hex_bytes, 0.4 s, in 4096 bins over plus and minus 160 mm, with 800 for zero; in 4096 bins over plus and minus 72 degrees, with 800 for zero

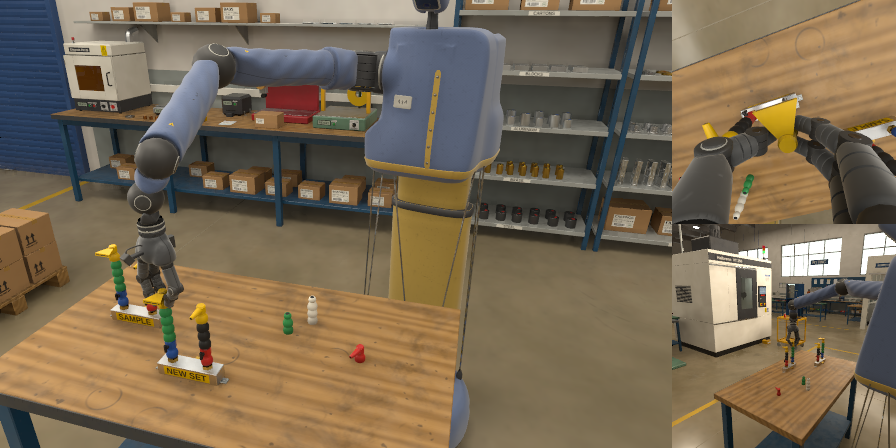R -414 642 1011, 2 100 1, -79 1 61, 14, tips 0 -17 174, 15 19 177, -15 19 176. Camera 867, 0 40 92, 100 -1 0

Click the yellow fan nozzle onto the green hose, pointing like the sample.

7F880280D800800800E0480061090C8009A78B980099B8AC
